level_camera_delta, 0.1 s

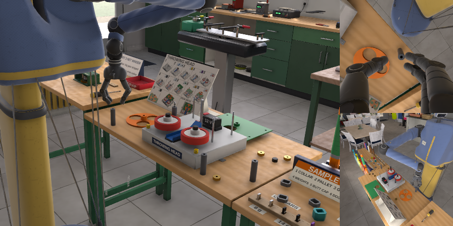R -246 649 1825, 0 100 0, -99 0 13, 42, tips 0 -33 177, 15 31 178, -15 32 178. Base. Camera 1548, 1 36 93, 100 -3 0

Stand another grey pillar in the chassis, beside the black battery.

R488514505500500500499t500500500i500500500m500500500 B500500500
